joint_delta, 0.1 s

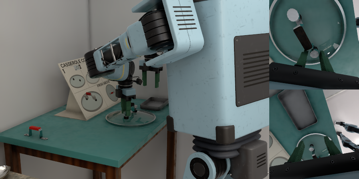R joints 67 24 -59 78 59 -100 -62, 521 -170 148, 1 -1 -100, -96 -27 0, 60. L joints 73 7 -89 65 70 -78 -40, 483 13 50, 0 -1 -100, -98 18 -1, 34. Torso joints 520. Base. Camera -700 906 528, 76 -60 -24, -62 -78 0

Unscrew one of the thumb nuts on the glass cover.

L500502500503499500502481 B500500500
